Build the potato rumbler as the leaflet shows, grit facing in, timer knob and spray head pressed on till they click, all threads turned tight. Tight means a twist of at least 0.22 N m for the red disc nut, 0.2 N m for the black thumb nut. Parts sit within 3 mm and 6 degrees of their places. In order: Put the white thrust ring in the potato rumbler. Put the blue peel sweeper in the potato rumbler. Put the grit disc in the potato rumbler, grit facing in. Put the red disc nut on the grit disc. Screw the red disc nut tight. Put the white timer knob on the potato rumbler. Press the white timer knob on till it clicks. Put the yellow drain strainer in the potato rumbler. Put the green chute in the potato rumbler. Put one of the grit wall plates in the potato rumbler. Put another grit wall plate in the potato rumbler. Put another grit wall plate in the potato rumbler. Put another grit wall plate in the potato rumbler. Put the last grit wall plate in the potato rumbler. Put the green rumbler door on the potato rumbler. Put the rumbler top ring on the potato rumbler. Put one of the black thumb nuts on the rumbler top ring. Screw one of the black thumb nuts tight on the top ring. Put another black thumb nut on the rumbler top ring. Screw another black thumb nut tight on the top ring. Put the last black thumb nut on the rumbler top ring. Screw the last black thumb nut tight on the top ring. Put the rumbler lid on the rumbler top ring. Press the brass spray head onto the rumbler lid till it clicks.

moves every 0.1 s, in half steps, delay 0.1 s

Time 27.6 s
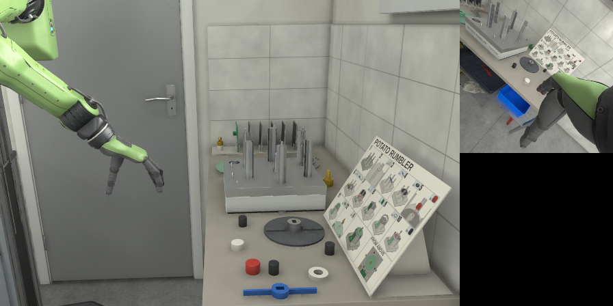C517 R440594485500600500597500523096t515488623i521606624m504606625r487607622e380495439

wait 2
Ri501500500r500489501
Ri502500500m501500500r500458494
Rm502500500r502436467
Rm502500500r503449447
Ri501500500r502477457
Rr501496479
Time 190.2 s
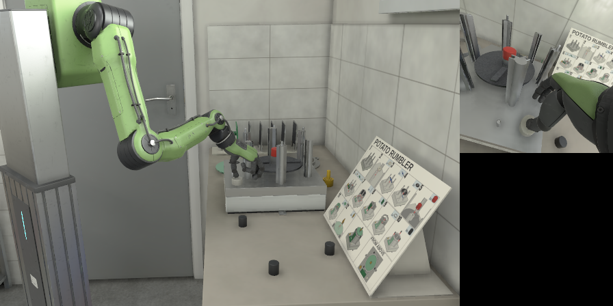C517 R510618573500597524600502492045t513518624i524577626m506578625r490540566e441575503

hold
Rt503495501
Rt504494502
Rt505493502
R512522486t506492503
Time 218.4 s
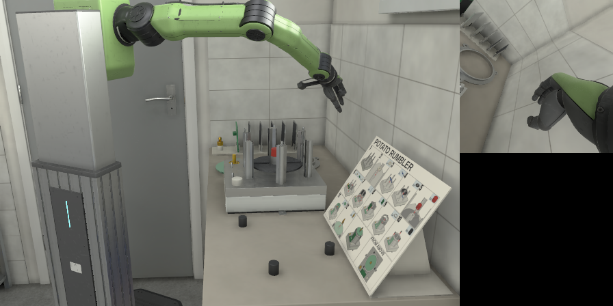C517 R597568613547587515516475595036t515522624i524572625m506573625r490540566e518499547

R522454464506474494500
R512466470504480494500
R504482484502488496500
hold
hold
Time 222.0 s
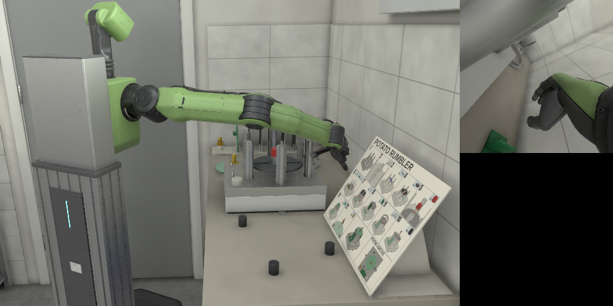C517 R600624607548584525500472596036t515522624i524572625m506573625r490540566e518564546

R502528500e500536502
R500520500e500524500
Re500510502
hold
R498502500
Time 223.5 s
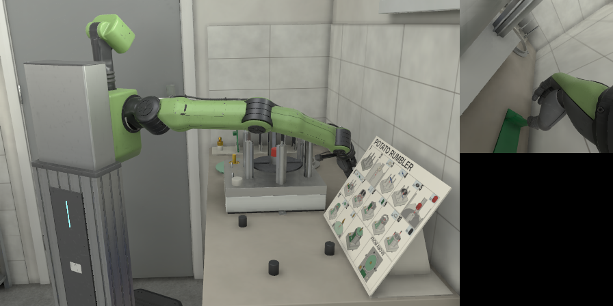C517 R604630596537592509516484597036t515522624i524572625m506573625r490540566e520564552

hold
R500500498500502502500
hold
R500500500500500500500
R500504500498500498500
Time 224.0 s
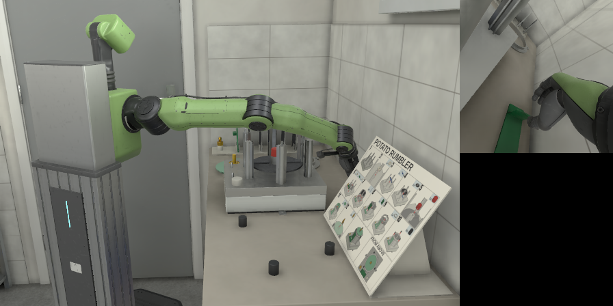C517 R604630595535594507519486597036t515522624i524572625m506573625r490540566e520563553

R502510500498502498500
R502518500498504496500
R502526500498506494500
R502532500498508492500
R500534500498508492500
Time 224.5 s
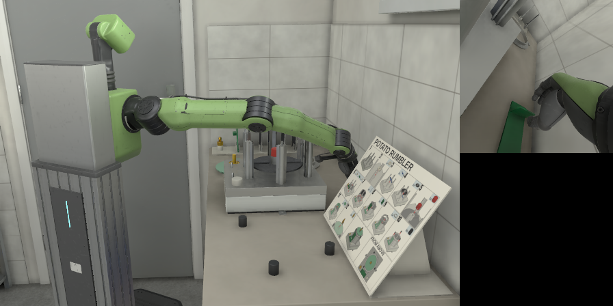C517 R605635595539592503522487597036t515522624i524572625m506573625r490540566e520564552

R498530500498506492500
R498522502498504494500
R500514502498504496500
R500506500
hold
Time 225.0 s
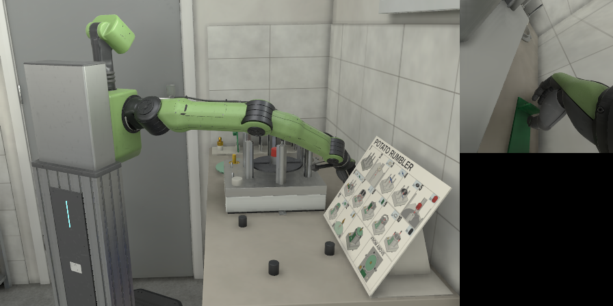C517 R605640595543590500526487596036t515522624i524572625m506573625r490540566e519566550

Rt500503500i500496500m500497500
Rt500504500m500496500
Rt500503500i500496500
Rt500503500i500496500m500496500
Ri500496500m500496500
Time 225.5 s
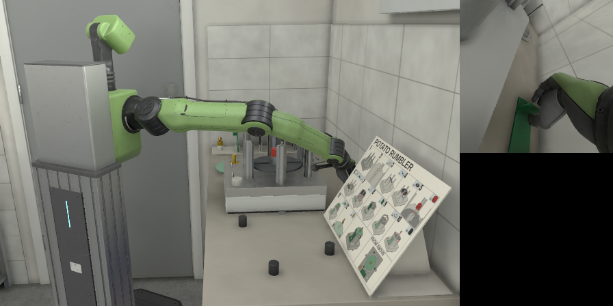C517 R605640595543590500526487596028t515525624i524567625m506568625r490540566e519566550

Ri500496500m500496500
Rt500502500i500495500m500496500
Ri500495500m500496500
Rt500503500i500495500m500496500
Rt499503501i500495500m500496501
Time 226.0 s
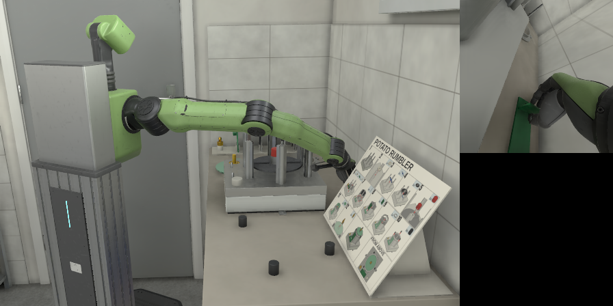C517 R605640595543590500526487596018t516528624i524560625m506562625r490540566e519566550

Ri500495500m500496500
Rt500503500i500495500m500495500
Rt500505500i500495500m500495500
Rt500506500i500495500m500495500
Ri500496500m500495500
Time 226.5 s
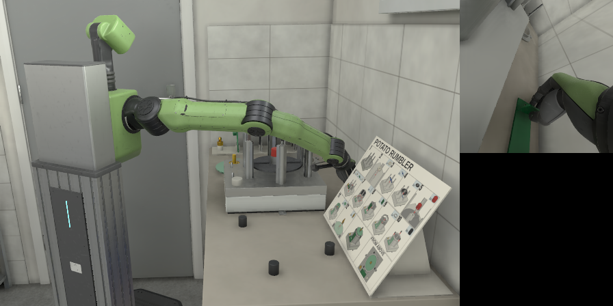C517 R605640595543590500526487596007t515533624i524554626m506556626r490540566e519566550

Rt500505500m500497500
Rt502521491i497490495m499490494r500500498
Rt506541477i494481489m498480487r500500497
Rt510551461i492474483m497473480
Rt509549463r500500497
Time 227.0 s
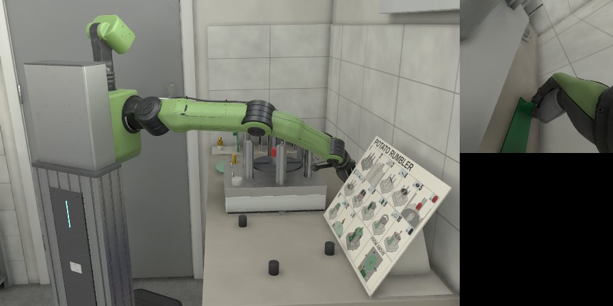C517 R605640595543590500526487596000t515539623i524550625m506553625r490540564e519566550

Ri491471482m497473481r500500497
hold
Rt509548464r500500497
R500498500
R500490500500498502500r500501497
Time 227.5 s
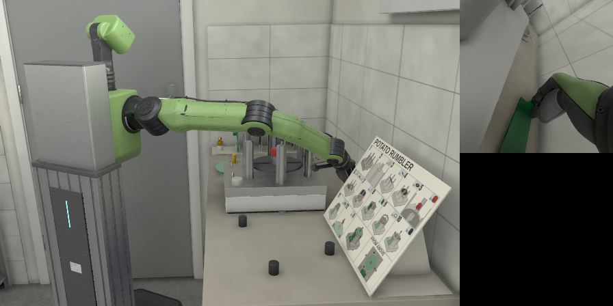C517 R605640595543590500526487596000t515540623i524551625m506552625r490540560e519566550

R502478500502498506500
R504464500502496510500
R504456500502496512500i491470481r500501498
R502460500500496510500
R500472500500498506500
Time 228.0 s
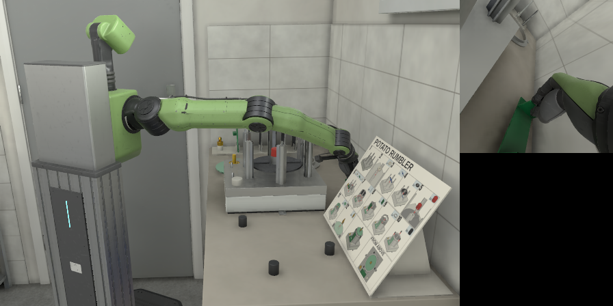C517 R606633595537593503524487596000t515539623i524550625m506552625r490542557e520564553

R500484500
hold
hold
hold
R500496500
R500482500e500488502
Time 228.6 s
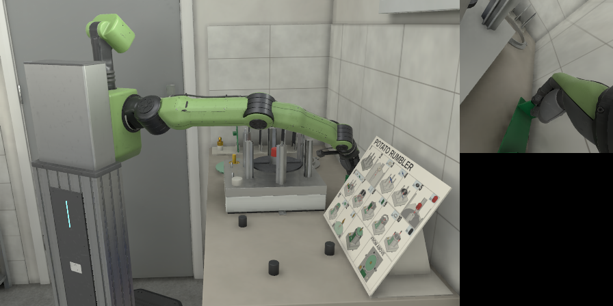C517 R606630594535594503523488596000t515539623i524550625m506552625r490542556e520562554

R500466500e500468502
R498450502500500500500e500454502
R496442500e500450502
R498440500e500450504
R498446500e500452502
